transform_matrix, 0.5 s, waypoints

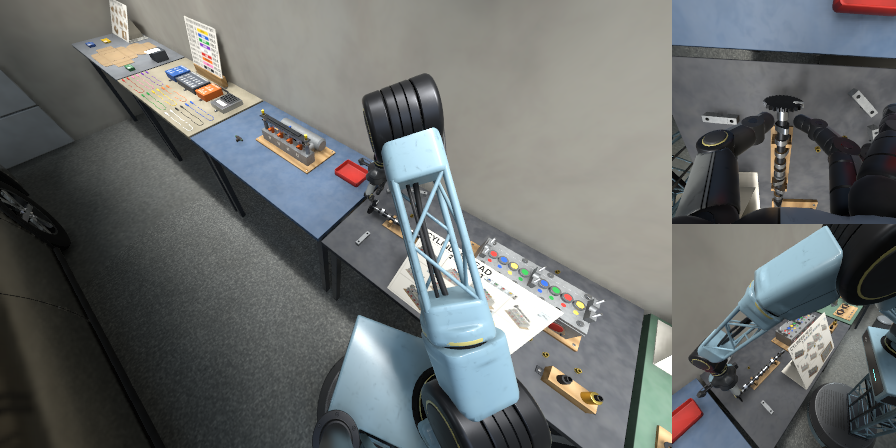R 750 320 133, 1 1 -100, 93 -36 0, 26, tips 0 -25 175, 30 124 157, 0 23 178, -30 122 159. Base. Camera 8 229 938, 54 20 -82, 35 -94 0
matrix: 0.360 0.933 0.005 0.750 0.933 -0.360 0.005 0.320 0.007 0.003 -1.000 0.133; gripper: 0.026; thumb: 0.000 -0.025 0.175; index: 0.030 0.124 0.157; middle: 0.000 0.023 0.178; ring: -0.030 0.122 0.159
base: 0.000 0.000 0.000

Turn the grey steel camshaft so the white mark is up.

matrix: -0.196 0.981 0.002 0.750 0.981 0.196 0.006 0.319 0.005 0.003 -1.000 0.130; thumb: 0.000 -0.026 0.176; index: 0.030 0.125 0.157; middle: 0.000 0.024 0.178; ring: -0.030 0.126 0.156
